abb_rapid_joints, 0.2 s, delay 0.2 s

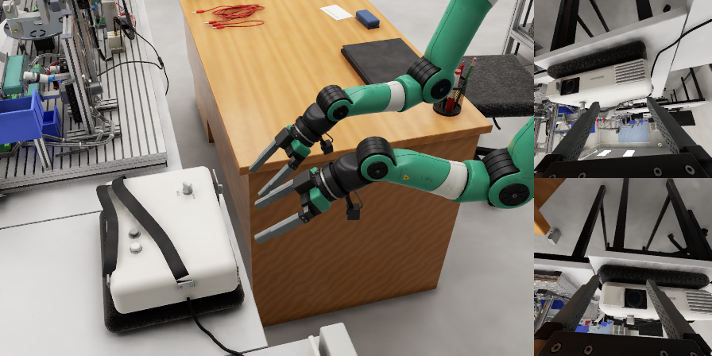R joints -9 12 85 -5 -53 7, 496 -136 100, 69 4 -72, -6 100 0, 80. L joints -14 15 92 -3 -53 4, 530 80 184, 80 -15 -58, 19 98 0, 80. Torso joints 326. Base. Camera 667 835 929, -15 -75 -64, -98 20 -1
T_ROB_R: MoveAbsJ [-9.4,12.0,84.6,-5.4,-53.3,7.4], vmax, fine, tool0;
T_ROB_R: g_MoveTo 80.0;
T_ROB_L: MoveAbsJ [-13.8,15.4,92.0,-2.8,-53.2,3.6], vmax, fine, tool0;
T_ROB_L: g_MoveTo 80.0;
Set_torso [325.9];
Set_base [0.0,0.0,0.0];

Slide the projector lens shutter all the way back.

Stop;
